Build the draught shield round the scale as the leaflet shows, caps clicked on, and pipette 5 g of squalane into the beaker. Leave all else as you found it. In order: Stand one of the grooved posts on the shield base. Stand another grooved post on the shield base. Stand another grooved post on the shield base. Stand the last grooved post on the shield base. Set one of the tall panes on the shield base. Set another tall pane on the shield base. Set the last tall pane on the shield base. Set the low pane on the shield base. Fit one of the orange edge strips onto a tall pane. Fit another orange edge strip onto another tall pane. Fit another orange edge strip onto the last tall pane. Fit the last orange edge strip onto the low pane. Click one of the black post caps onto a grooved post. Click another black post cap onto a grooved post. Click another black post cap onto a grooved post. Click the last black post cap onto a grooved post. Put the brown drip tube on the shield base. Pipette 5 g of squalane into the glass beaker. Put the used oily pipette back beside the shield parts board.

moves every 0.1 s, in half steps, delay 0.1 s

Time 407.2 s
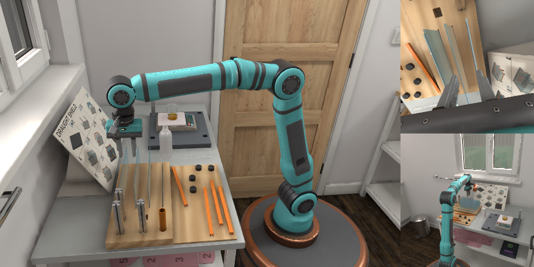C531 R437655459500600501400500491034

R499496375
R501496382
R501498396
R500498412
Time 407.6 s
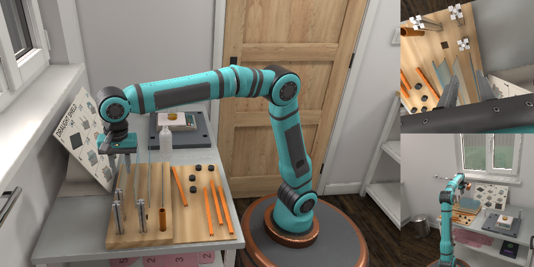C531 R437655439500600501400500491034

R500496436
R502496460
R502498480
R503496494
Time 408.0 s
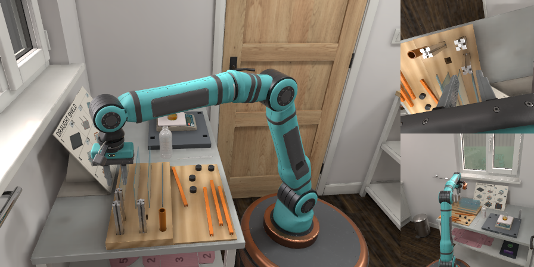C531 R436655428500600500400500491034

hold
hold
hold
hold
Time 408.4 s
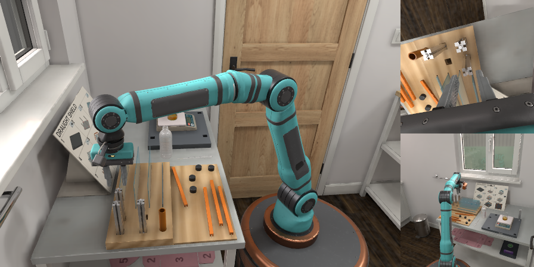C531 R436655427500600500400500491034

R504496504
hold
R504496504
hold
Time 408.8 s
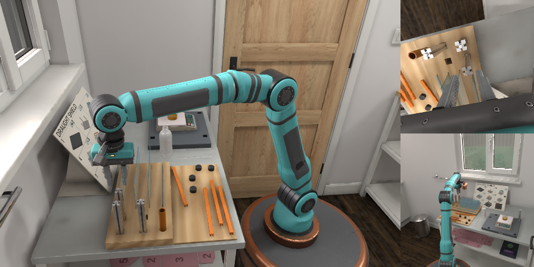C531 R436655428500600500400500491034

hold
R504516500
R504538500
R502558500
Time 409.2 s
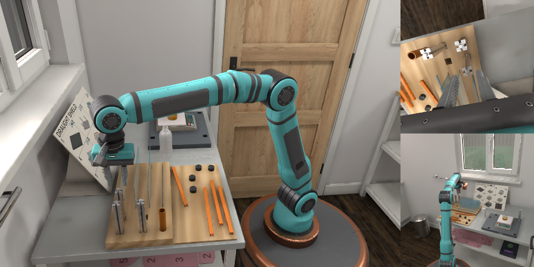C531 R436657428500600500400500491034

R502564502
R502556500
R504542500
R504522500
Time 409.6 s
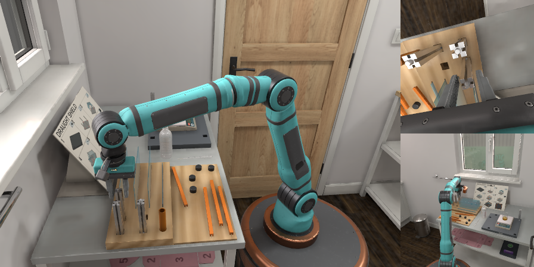C531 R436668428500600500400500491034

hold
hold
R502498502500500500466
hold
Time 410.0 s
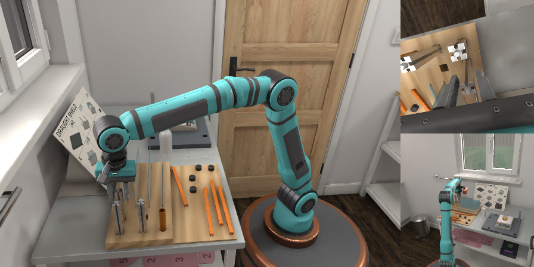C531 R436670428500600500400500491033

hold
hold
hold
hold
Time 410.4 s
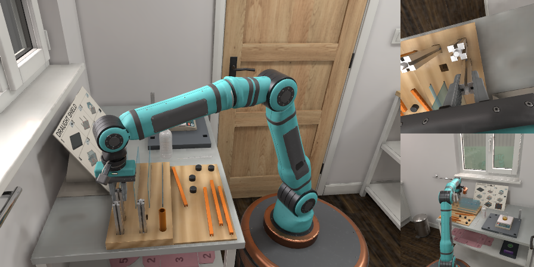C531 R436670428500600500400500491020

R504478500
R504456500
R504424502
R503400506
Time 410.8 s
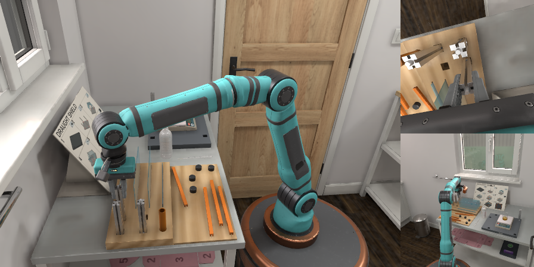C531 R437666428500600500400500491020

R507384515
R510378525
R516388546
R524404566
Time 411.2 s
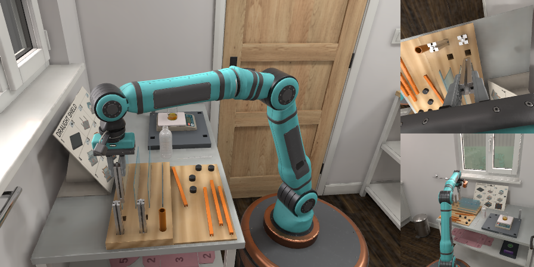C531 R437645431500600500400500491020

R532436591
R539462608
R542482616
R542486618
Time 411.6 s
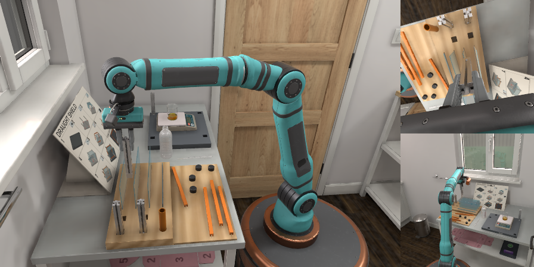C531 R444635450500600500400500491020

R542488618
R542488618
R544488618
R544488618
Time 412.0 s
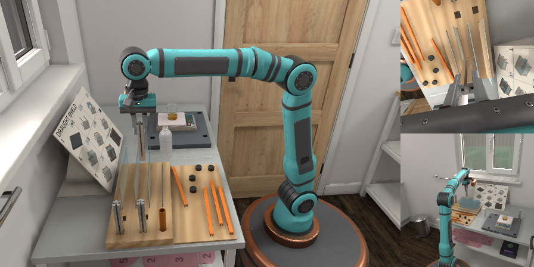C531 R450633469500600499400500491020

R542488618
R542490618
R542488618
R542488618
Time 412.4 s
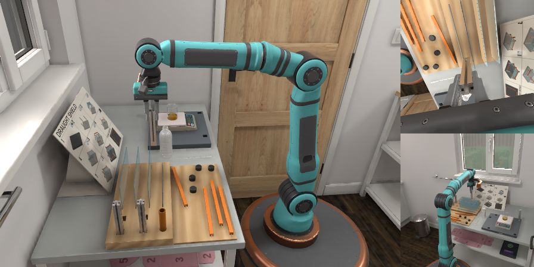C531 R458632491500600499400500491020

R542488620
R542490620
R542492620
R542494618
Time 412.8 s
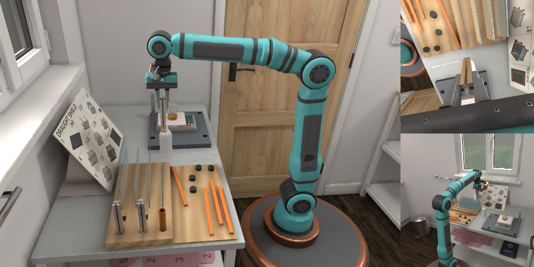C531 R466630516500600499400500491020

R542494618
R542496618
R542502618
R542506618
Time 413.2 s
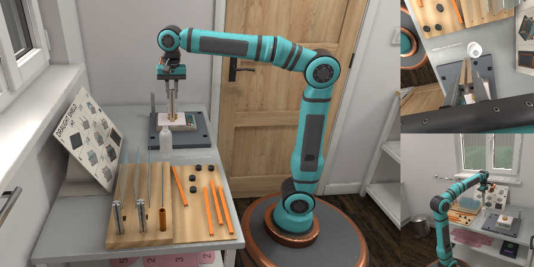C531 R474630538500600499400500491020

R540514618
R540522616
R540528616
R540530616
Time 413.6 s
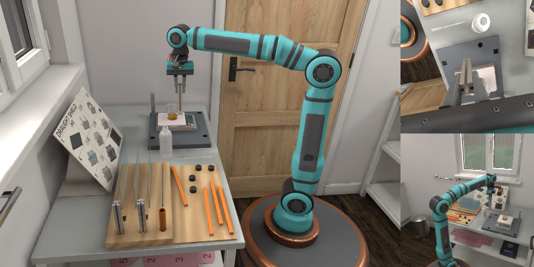C531 R481634559500600499400500491020

R538530616
R538530614
R538530614
R540530614
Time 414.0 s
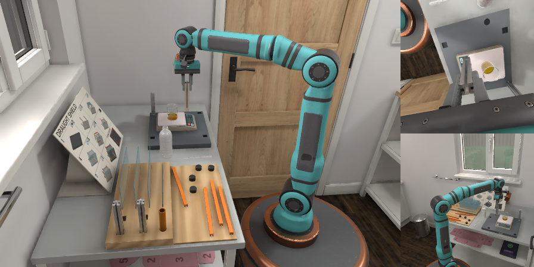C531 R488640580500600499400500491020

R538530616
R538530614
R538530614
R538530614
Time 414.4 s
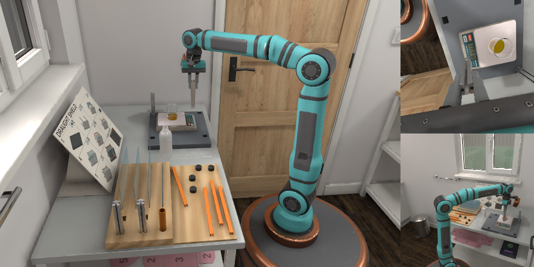C531 R495646601500600499400500491020

R538532614
R537538610
R530554589
R523564562
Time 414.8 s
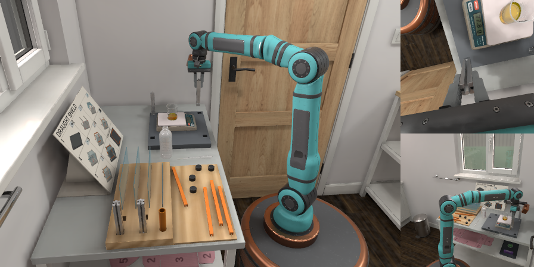C531 R502654621500600499400500491020

R511558531
R505540510
R502520502
R500506498500502500500
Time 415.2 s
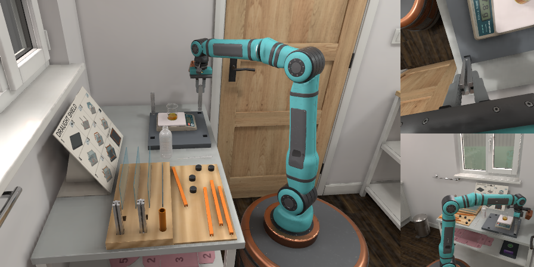C531 R503662626500600500400500491020

R500500498
hold
hold
hold
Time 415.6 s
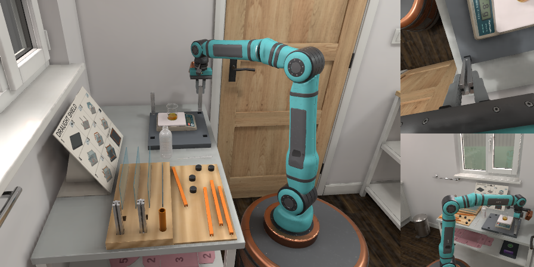C531 R503663626500600500400500492020

hold
R498496496
R498496494
hold
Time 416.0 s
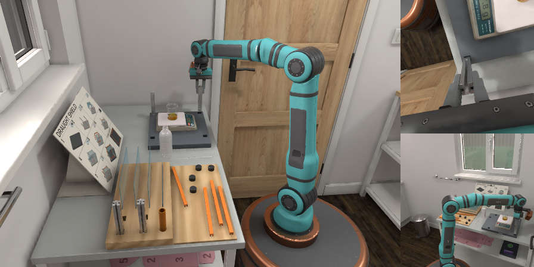C531 R503663625500600500400500492020

hold
hold
R502498498
R502500498
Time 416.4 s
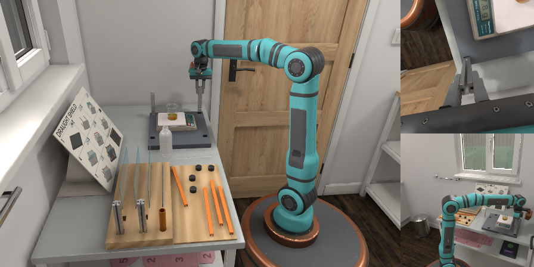C531 R503663625500600500400500492020

R502504498
R500508498
R500510498
R500510498
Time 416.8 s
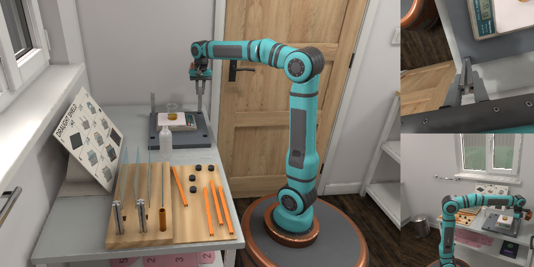C531 R503665625500600500400500492020

R502508498
R502508498
R502508498
R500510496
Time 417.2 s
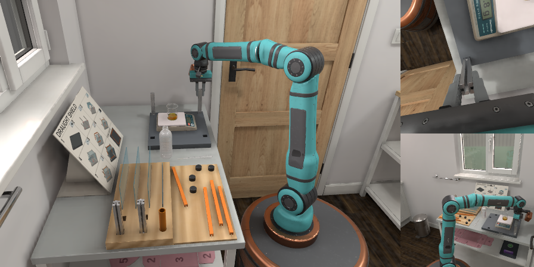C531 R503667625500600500400500492020

R500510496
R500510498
R502508498
R502508498
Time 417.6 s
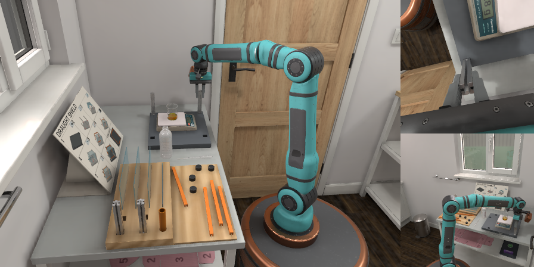C531 R503669625500600500400500492020

R502508498
hold
hold
R500498498500500500514
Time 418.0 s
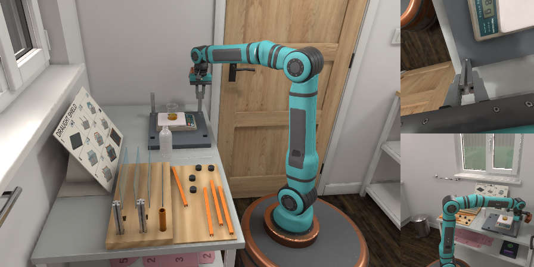C531 R503671625500600500400500492020

hold
hold
hold
hold
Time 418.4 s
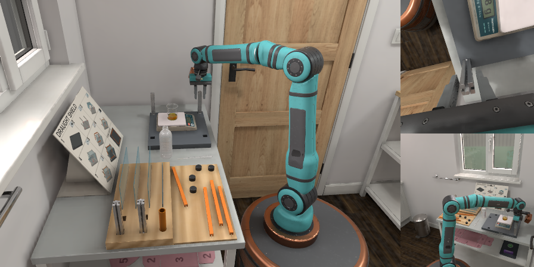C531 R503671626500600500400500492034

hold
R502476496
R500454494
R499424486
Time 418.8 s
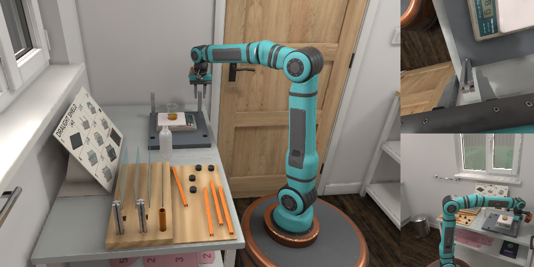C531 R503669625500600500400500492034

R494414471
R487430437
R480462402
R475486380
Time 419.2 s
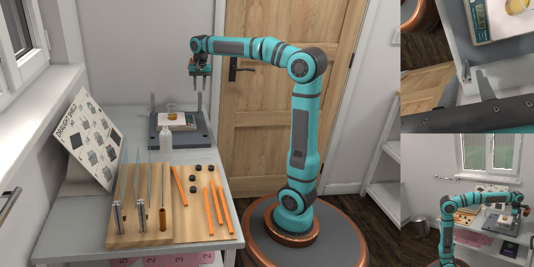C531 R501655616500600500400500492034

R474496374500498500500
R472498373
R472498373
R473498375
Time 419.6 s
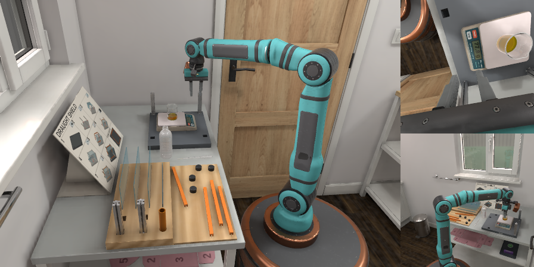C531 R495655593500600500400500491034

R475498375
R473498375
R473498373
R473498375
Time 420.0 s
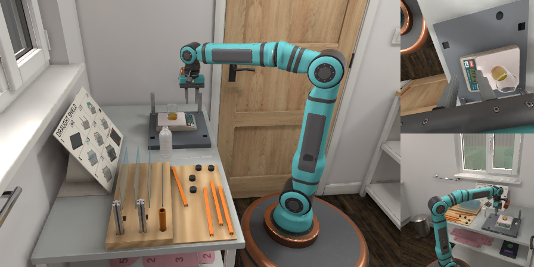C531 R490655570500600501400500491034

R473498375
R473498375
R473498375
R473498375
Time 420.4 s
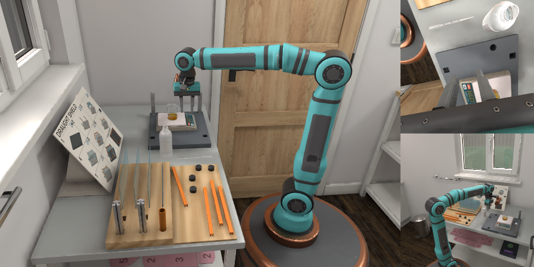C531 R486655550500600501400500491034

R473498375
R473498375
R473498375
R471498375
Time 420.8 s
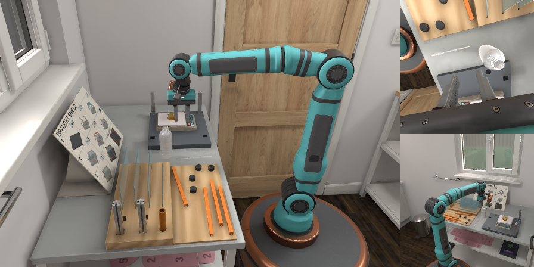C531 R481655527500600501400500491034

R471498375
R473498375
R473498375
R473498377
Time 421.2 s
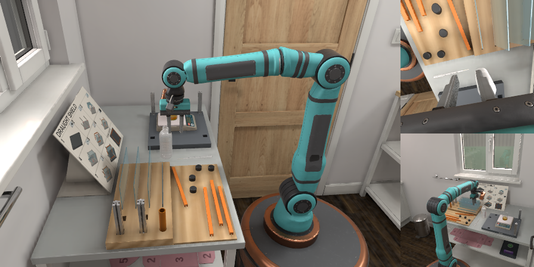C531 R475655504500600501400500491034

R473500377
R473500377
R473498375
R473498375
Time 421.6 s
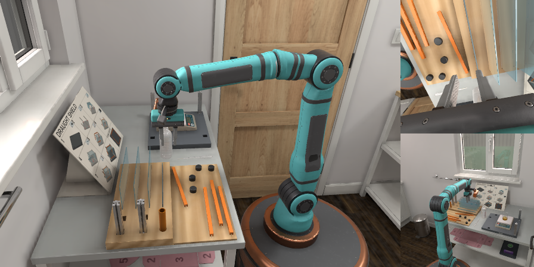C531 R470655478500600501400500491034

R473498375
R473498377
R471498377
R471498377
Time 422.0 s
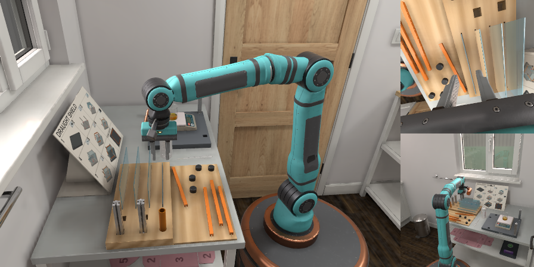C531 R465655458500600501400500491034

R473498377
R475498377
R475498379
R476498385
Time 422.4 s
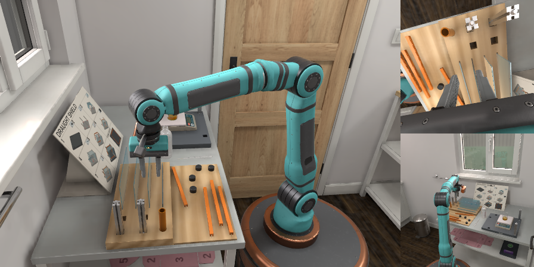C531 R460655435500600501400500491034

R477498396
R483496420
R491496447
R496496474
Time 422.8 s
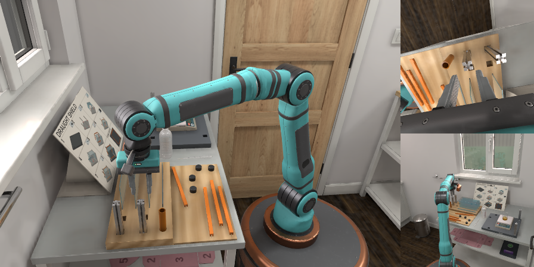C531 R455655417500600500400500491034

hold
hold
hold
hold
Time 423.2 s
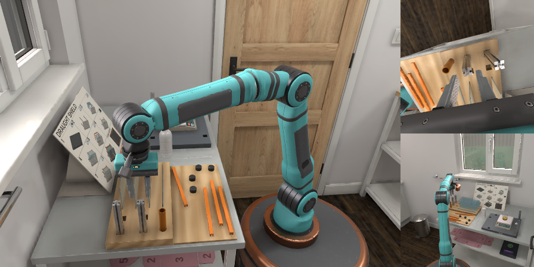C531 R455655415500600500400500491034

hold
R504498504
hold
R504496504
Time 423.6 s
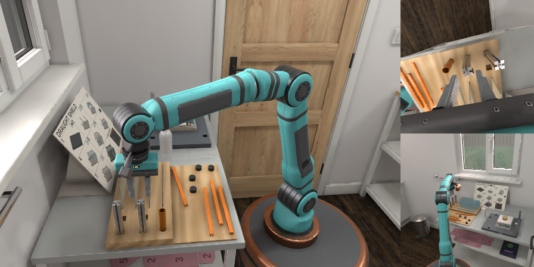C531 R455655415500600500400500491034

hold
hold
R504516502
R504538502
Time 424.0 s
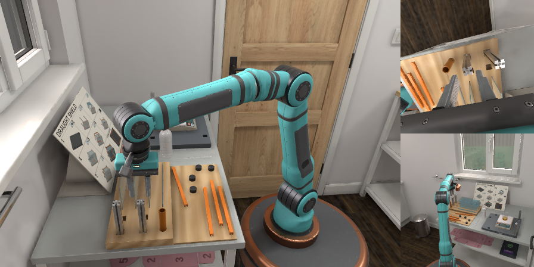C531 R455655415500600500400500491034

R502558500
R502564500
R502558500
R504542500
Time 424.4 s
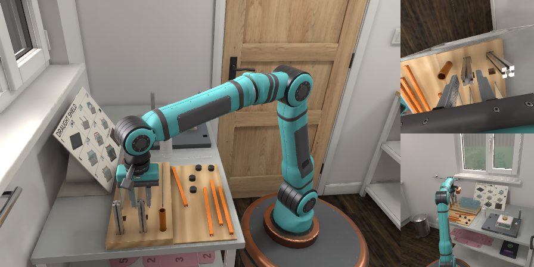C531 R455666415500600500400500491034

R504522500
hold
R502500502
R502498502500500500466
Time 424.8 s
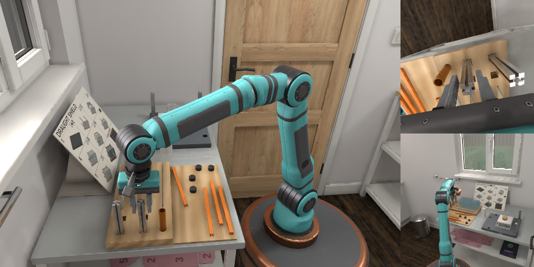C531 R455670415500600500400500491034

hold
hold
hold
hold
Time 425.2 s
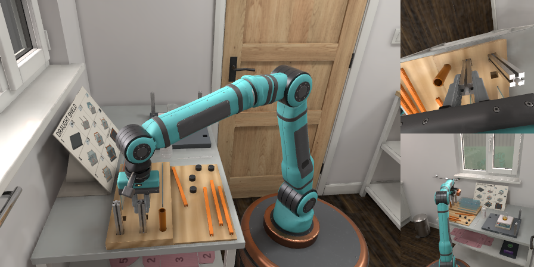C531 R455670415500600500400500491020

hold
R502476500
R502454502
R503420510
